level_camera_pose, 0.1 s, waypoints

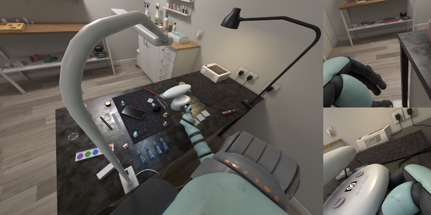R 216 553 552, -44 34 83, 89 0 47, 8, tips 13 25 105, 13 54 106, 6 37 62. L -458 461 -25, 37 82 44, 76 0 -64, 17, tips 13 -24 104, 20 -54 105, 6 -54 106. Base. Head -40 41. Camera 578, 8 74 67, 99 -11 0
R554638388456534583589500547008t500500500i500500500m500500500 L386615244537582544576500436017t500500500i500500500m500500500 B500500500 E500500

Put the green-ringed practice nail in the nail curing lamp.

R555638386456535583588500547008t500501500i500499500 L386615244536582544577500436017m500499499 E501500
